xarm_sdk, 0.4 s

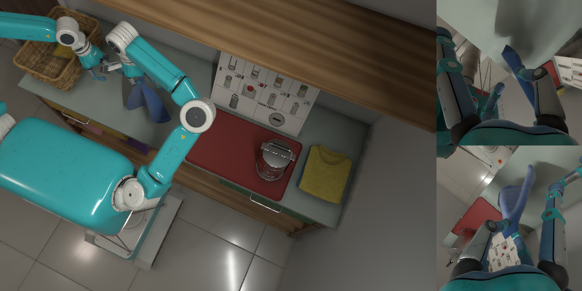R 380 -108 383, 0 0 -100, 100 -1 0, 0, tips 0 -5 123, 81 0 120, 0 3 123, -81 0 120. L 401 77 281, 2 -28 -96, 100 9 -1, 28, tips 0 20 123, 96 0 108, 0 -21 123, -96 0 109. Base. Camera -44 -583 1330, 31 14 -94, 40 -92 0
right.set_servo_cartesian([379.5, -108.3, 383.4, 180.0, 0.0, 89.6])
right.set_gripper_position(0)
right.move_thumb(0.0, -4.8, 123.0)
right.move_index(81.4, 0.0, 119.8)
right.move_middle(0.0, 3.5, 122.9)
right.move_ring(-81.3, 0.0, 119.8)
left.set_servo_cartesian([400.8, 77.4, 280.8, -179.6, 16.5, 95.3])
left.set_gripper_position(190)
left.move_thumb(0.0, 20.5, 122.9)
left.move_index(96.1, 0.0, 108.4)
left.move_middle(0.0, -21.1, 123.3)
left.move_ring(-96.1, 0.0, 108.6)
base.move(0.0, 0.0, 0.0)

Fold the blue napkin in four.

right.set_servo_cartesian([381.2, -108.5, 384.2, 180.0, 0.0, 89.5])
right.set_gripper_position(4)
right.move_thumb(0.0, 21.6, 101.6)
right.move_index(84.8, 0.0, 117.3)
right.move_middle(0.0, -32.0, 88.1)
right.move_ring(-84.7, 0.0, 117.3)
left.set_servo_cartesian([395.3, 82.8, 272.4, -179.7, 24.6, 95.8])
left.set_gripper_position(193)
left.move_thumb(0.0, 21.0, 123.6)
left.move_index(95.9, 0.0, 108.8)
left.move_middle(0.0, -21.0, 123.4)
left.move_ring(-96.6, 0.0, 108.6)
